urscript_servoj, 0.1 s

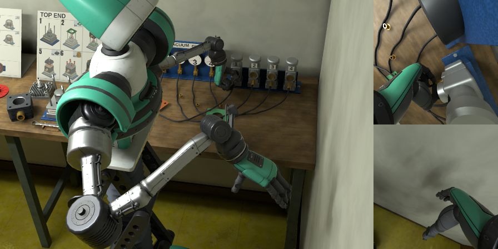R joints 55 71 -34 123 -113 88 -138, 445 -279 422, 0 0 -100, 100 0 0, 96, tips 15 -12 123, 21 106 124, 4 106 125, -13 107 122, -28 104 102. L joints -19 26 52 81 46 -81 140, 235 643 44, 80 8 -60, 58 20 79, 0, tips 16 -39 104, 19 -56 109, 6 -44 65, -10 -42 58, -22 -41 52. Torso joints 436. Base. Camera 523 -1169 1382, -21 74 -64, 97 24 -4
servoj([0.9623, 1.2399, -0.5901, 2.1409, -1.9730, 1.5315, -2.4168]) # right
rq_move(0) # right
set_thumb([0.015, -0.012, 0.123]) # right
set_index([0.021, 0.106, 0.124]) # right
set_middle([0.004, 0.106, 0.125]) # right
set_ring([-0.013, 0.107, 0.122]) # right
set_little([-0.028, 0.104, 0.102]) # right
servoj([-0.3291, 0.4521, 0.9081, 1.4058, 0.7982, -1.4096, 2.4378]) # left
rq_move(255) # left
set_thumb([0.016, -0.039, 0.104]) # left
set_index([0.019, -0.056, 0.109]) # left
set_middle([0.006, -0.044, 0.065]) # left
set_ring([-0.010, -0.042, 0.058]) # left
set_little([-0.022, -0.041, 0.052]) # left
set_torso([0.436])
set_base([0.000, 0.000, 0.0000])

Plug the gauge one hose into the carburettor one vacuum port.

servoj([0.9614, 1.2412, -0.5896, 2.1407, -1.9722, 1.5303, -2.4174]) # right
servoj([-0.3397, 0.4392, 0.9102, 1.4245, 0.7980, -1.4119, 2.4387]) # left
rq_move(229) # left
set_thumb([0.018, -0.027, 0.108]) # left
set_index([0.018, -0.066, 0.108]) # left
set_middle([0.006, -0.043, 0.069]) # left
set_ring([-0.011, -0.041, 0.062]) # left
set_little([-0.021, -0.039, 0.059]) # left
